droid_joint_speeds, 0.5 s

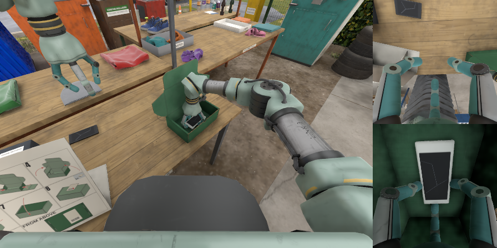R joints 84 7 -101 64 -118 91 15, 581 -24 819, 0 0 -100, -97 -26 0, 61, tips 0 -37 146, 38 20 146, -30 18 145. L joints 133 49 -121 96 -100 112 -17, 476 321 1117, -1 0 -100, 94 -34 -1, 59, tips 0 38 147, 32 -19 147, -33 -19 146. Torso joints 345. Base. Head 0 50. Camera 104 2 1375, 64 0 -77, 0 -100 0

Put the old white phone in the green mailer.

[0.00, 0.00, 0.00, 0.00, 0.00, 0.00, 0.00, 0.56, -0.002, -0.053, 0.017, 0.060, 0.054, 0.028, -0.026, 0.020, 0.008, -0.17, 0.15, -0.03, -0.04, -0.11, -0.13, 0.61, 0.32, 0.000, 0.039, 0.000, 0.033, -0.018, 0.000, -0.033, -0.020, 0.000, 0.000, 0.000, 0.000, 0.000, 0.00, 0.00]
